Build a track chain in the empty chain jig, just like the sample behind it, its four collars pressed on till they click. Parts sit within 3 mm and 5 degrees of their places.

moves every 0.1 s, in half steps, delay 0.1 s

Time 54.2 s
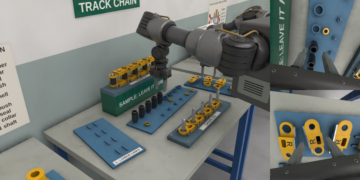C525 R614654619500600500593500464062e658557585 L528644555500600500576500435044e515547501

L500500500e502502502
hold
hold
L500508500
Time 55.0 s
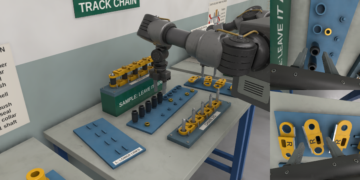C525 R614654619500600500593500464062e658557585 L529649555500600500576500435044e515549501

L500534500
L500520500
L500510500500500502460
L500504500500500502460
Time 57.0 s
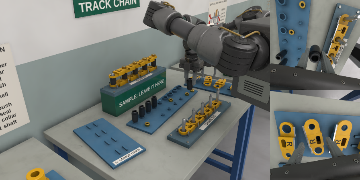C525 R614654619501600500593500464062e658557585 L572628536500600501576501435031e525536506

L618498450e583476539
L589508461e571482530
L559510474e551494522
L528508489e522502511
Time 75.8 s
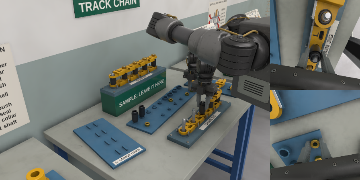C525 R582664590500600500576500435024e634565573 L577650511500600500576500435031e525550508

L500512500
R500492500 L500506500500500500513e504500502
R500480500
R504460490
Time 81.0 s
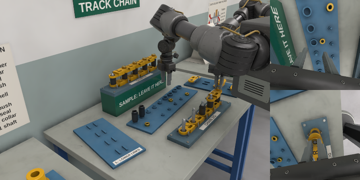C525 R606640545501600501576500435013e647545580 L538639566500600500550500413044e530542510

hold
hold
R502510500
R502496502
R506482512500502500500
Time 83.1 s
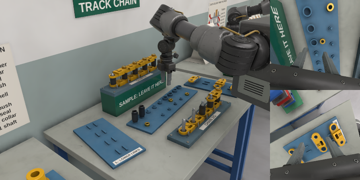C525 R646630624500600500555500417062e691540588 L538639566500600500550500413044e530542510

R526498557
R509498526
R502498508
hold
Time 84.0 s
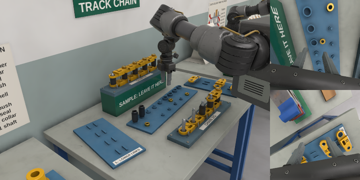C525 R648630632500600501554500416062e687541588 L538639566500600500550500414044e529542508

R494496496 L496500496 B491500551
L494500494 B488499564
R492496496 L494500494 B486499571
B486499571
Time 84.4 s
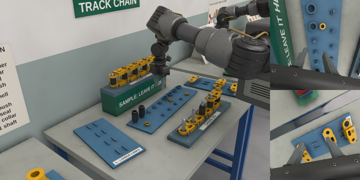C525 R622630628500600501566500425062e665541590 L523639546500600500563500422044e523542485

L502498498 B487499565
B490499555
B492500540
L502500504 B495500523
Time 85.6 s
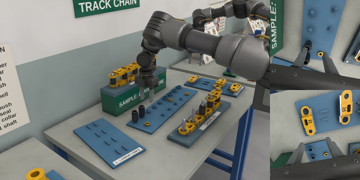C525 R590630616500600501580500439062e642541589 L509639516500600500577500436044e521542460

R500500500
hold
hold
R514508496 L486510504
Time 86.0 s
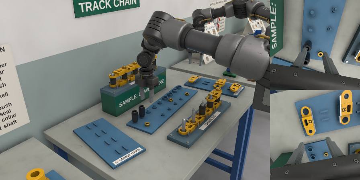C525 R590630616500600501580500439062e642541589 L509639516500600500576500436044e521542460

R532520493 L474518507e502536510
R564540486500502500500 L466526511500502500500
R589554481 L468526511
R609568473498502500500 L480518507
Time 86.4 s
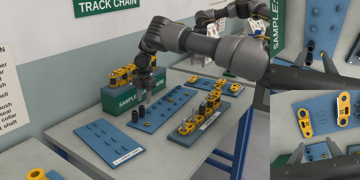C525 R598635614500600501579500439062e653544592 L504643517500600500576500435044e522549463

R617570472498502500500 L492506504
R617570470498504500500
R607564473
R581550478
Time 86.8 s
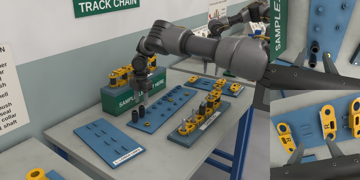C525 R620648609500600500578500437062e674551595 L502644518500600500576500435044e522550464

R552532488
R526516493
hold
hold
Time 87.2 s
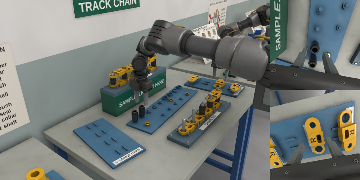C525 R629654607500600500578500437062e680554595 L502644518500600500576500435044e522550463

hold
hold
R500512500
R500526500502500500500
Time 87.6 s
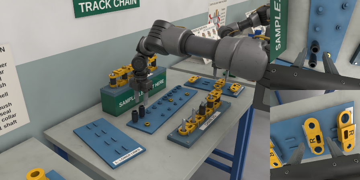C525 R629654607500600500578500437062e680554595 L502644518500600500576500435044e522550463

R502536500
R500534500
R500524500
R500512500500500502460
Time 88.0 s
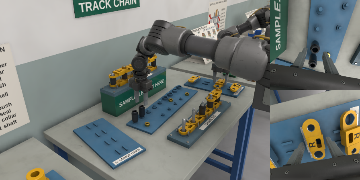C525 R629661607500600501578500437062e679557595 L502644518500600500576500435044e522550463

R500504500500500502460
R500500500500500500460
R500500500500500500460
R500498500500500500490
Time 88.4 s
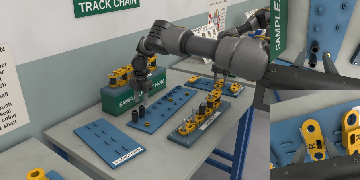C525 R629661607500600501578500437050e679558595 L502644518500600500576500435044e522550463

R500486500500500500490
R498466498500500500490
R492432488
R487406474
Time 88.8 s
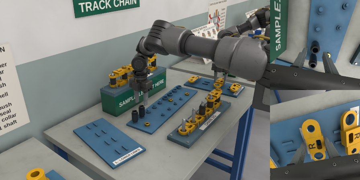C525 R629656606500600500578501437050e680555595 L502644519500600500576500435044e522550463

R476392447e502446496
R462398425e482448495
R451416402e462454497
R443434392e442462496
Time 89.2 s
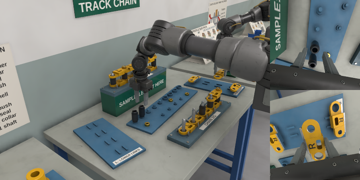C525 R623638594499600501578501437050e679546594 L502644518500600500576500435044e522550463

R440452384e424466496
R438464380498502500500e410466491
R436472376e394454483
R438478376e385458474
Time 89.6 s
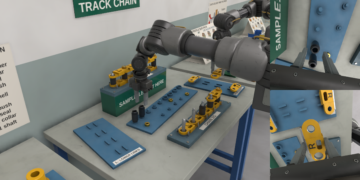C525 R611631572500600501577501436050e663539593 L502644518500600500576500435044e522550463

R438486374e377470468
R436492374500502500500e371486462
R436498376e369490454
R436500376e370492444
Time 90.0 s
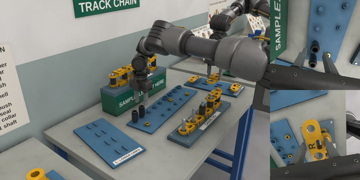C525 R599630549500600501577501436050e639535586 L502644518500600500576500435044e522550463

R440508378498500500500e372500432
R440512380e380508430
R447518392e394516431
R457520413e414522435
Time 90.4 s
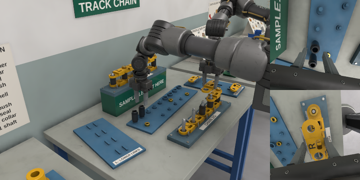C525 R589632529500600500577500436050e621535577 L502644518500600500576500435044e522550463

R474522447500502500500e447520460
R489520476e475520481
R498512494e492512496
Re500504502
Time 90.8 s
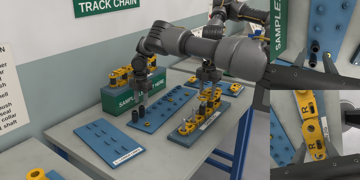C525 R584637520500600500576500435050e609540568 L502644518500600500576500435044e522550463

hold
hold
hold
R500506500
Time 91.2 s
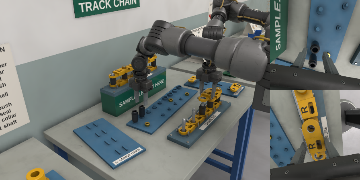C525 R584637520500600500576500435050e608541568 L502644518500600500576500435044e522550463

R502518500500500502500
R502528500
R502528500
R500524500
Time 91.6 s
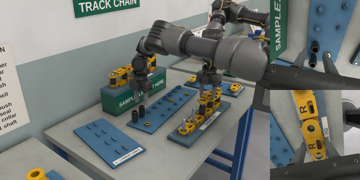C525 R584642520499600500576500435050e608545568 L502644518500600500576500435044e522550463

R500518498
R500514498 L502508500
R500512500 L502520500
R500508500 L502538500
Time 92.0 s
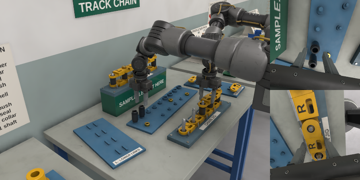C525 R584646520499600500576501435050e607548568 L502646518500600500576500435044e522552464

R500508500500500500512 L500548500
L500546500
L500532500500500500500
L500518500
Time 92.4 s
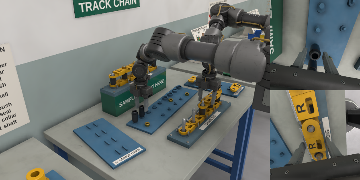C525 R584647520499600500576501435062e607549568 L502654518500600500576500435044e523558465

R502498500 L500508500500500500460
R502484500e502482500 L500504500500500500460
R500468502e506466502 L500502498500500500460
R502452512 L500500498500500500463
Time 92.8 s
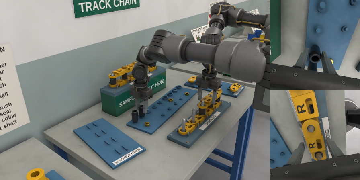C525 R584644520499600500576501435062e607546568 L502655519500600500576500435031e524559465

R503444532
R506448570
R509460606500498500500 L500498500
R512476632 L500484502
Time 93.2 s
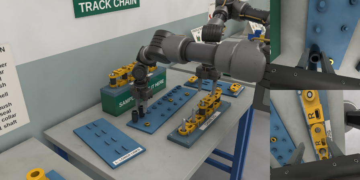C525 R584635528499600500576501435062e613540572 L502655518500600500576500435031e524559465

R512488640500498500500e598492559 L502468500
R512498642500498500500e591498549 L510450496
R512504642e583502541 L522440489
R512510640e571504532 L551432480
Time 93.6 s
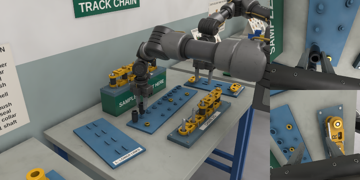C525 R587634558499600499577500436062e636538585 L504648518500600500576500435031e522552463

R512514638502498500500 L579430468e467442453
R512520640 L603430459e468446449
R512524638502498500500 L613436453e477454459
R512530638 L618444450e487456470
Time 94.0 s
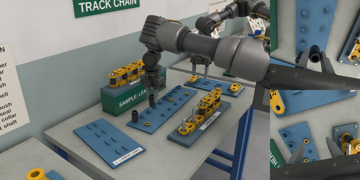C525 R589637585500600499578500437062e645540589 L521635511499600501576501435031e516542454

R510536638502498500500e506540508 L624452450e497462482
R510544634e494552506 L626460450e504468494
R512550632502498500500e478558499 L626472450e518460509
R510554624502498500500e462564493 L624484450e527464521
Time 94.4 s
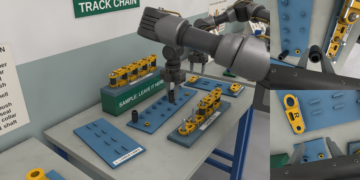C525 R591643608500600499578500438062e645546590 L541628502499600501576501435031e515537452

R507554610e448568484 L611498453e529480529
R505546582 L587506463
R500532552 L557510476
R497516524 L528508487
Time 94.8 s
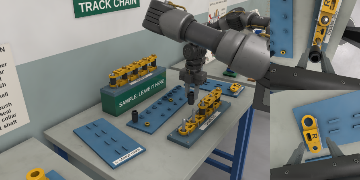C525 R594653628500600499579500439062e635560587 L561628494500600500576500435031e520532457

hold
hold
hold
hold
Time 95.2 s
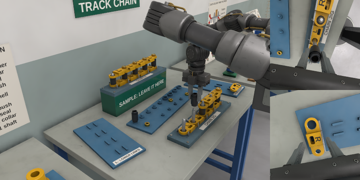C525 R593654629500600500579500439062e634561587 L562628494500600500576500435031e521533457

L500512500
L500524500
L500532500
R500502500 L502530500
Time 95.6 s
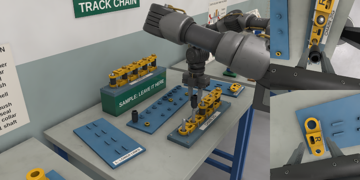C525 R593654629500600500579500439062e634561587 L562632494500600500576500435031e521536458

R502514498502500500500 L502526500
R504528498 L500522500
R504536498502500500500 L500526500
R500534500 L500534500
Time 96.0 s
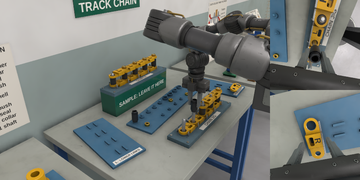C525 R594658629500600501579501439062e634563587 L562637494500600500576500435031e520541459

R498524500 L500546500
R500514500500500500460 L502554498
R500504498500500500460 L502550498
R500500500502500500460 L502540498e504530508
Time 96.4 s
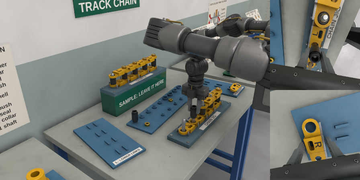C525 R593662629500600501579501439062e633566586 L562646494500600500576500435031e520546461

R500498500502500500460 L500532498e504520506
R500498500500500500490 L500526500
R500498500500500500490 L500518500
R500496500500500500490 L500510498500500500513
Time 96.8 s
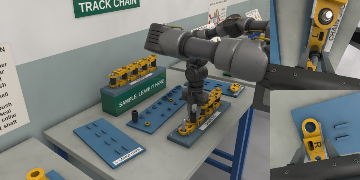C525 R593662629500600501579501439050e633566586 L562653494500600500576500435031e521552462

R500484500
R500464496500496502500
R497434480500486500500 L500500500
R493408456500470500500 L500496498
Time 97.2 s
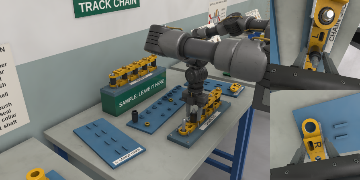C525 R593658629499600501580501440050e634564587 L562653494500600500576500435044e521553462

R486404422500448500500 L502482498
R481414395500430500500 L500460496
R478434375500416498500 L496426500
R476446369500410498500 L484404502
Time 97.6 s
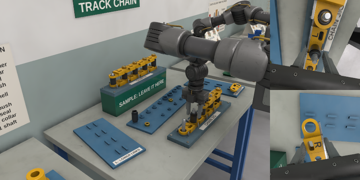C525 R591643614499600502596501472050e642550590 L563648494500600500576500435044e521550462

R476458367498408498500 L450410508
R476464365498406498500 L416434513e472444447
R474470365498406498500 L381472518e466474445
R472476365500406498500 L363502522e469498455
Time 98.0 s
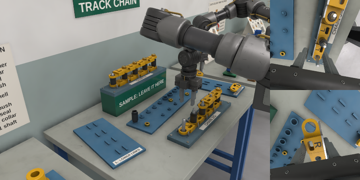C525 R586635589499600501595500532050e643540589 L552633496500600500576500435044e517538455

R474480365500408498500 L357524524e473516465
R476484365500408498500 L357534524e479524475
R476486365498406498500 L357538524e488530492
R476488363498406498500 L359538524e496532504
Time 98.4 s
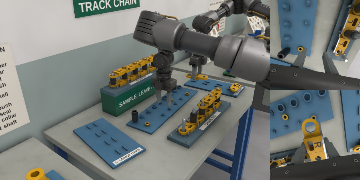C525 R581632561499600501553499585050e631533582 L521638501501600500576499435044e512541447

R476490365498406498500 L363534522
R474492365500406498500e416480435 L373528522
R474496365500406500500e414482427 L401520517
R476500365500408500500e414486421 L434510512
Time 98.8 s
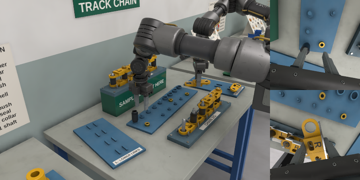C525 R575631536500600501494499600050e615530570 L497644505501600500576499435044e513547451

R478502365498408500500e417494415 L468504507
R478506367498410500500e421500411
R480512381500418500500e429506414
R483518399500430500500e440512422
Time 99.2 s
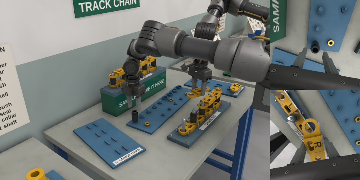C525 R571633511500600501439499579050e599530554 L493644506500600500576500435044e514548453

R488522434500454500500e460516447
R495522468498478500500e479516473
R500514492
hold
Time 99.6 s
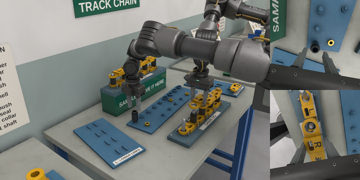C525 R569637502500600500424500565050e594533547 L493644506500600500576500435044e514548453

R502498502500500500500
hold
hold
hold
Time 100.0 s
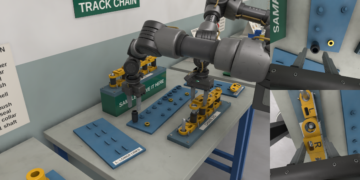C525 R570637502500600500424500565050e594533547 L493644506500600500576500435044e514548453

R500506500
R502518500 L502500500
R502526500 L502508498
R502528500498500498500 L500520498500498500500
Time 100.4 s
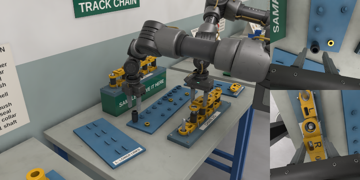C525 R570641502500600500424500565050e593536547 L493645506500600500576500435044e514549453

R500524500 L500536498e498538502
R500520500 L500548498
R500514500 L502546498
R500512500 L500532500
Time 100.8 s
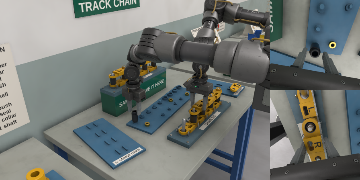C525 R570645502501600499424502565050e592539547 L493652506500600500577500436044e514554453

R500508500 L502518500
R500508500500500500512 L500508500500500500460
L500504498500500500460
L500500500500500500460
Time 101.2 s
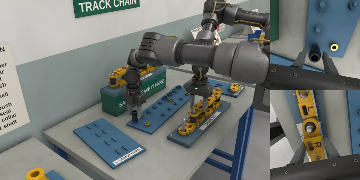C525 R570647502501600499424502565062e592541547 L493655506500600500576500436042e514558454

L500500500500500500460
L500500500500500500490
R502500500 L500500500500500500490
R502498500 L500500500500500500490
R500484500
R500468502 L500498500
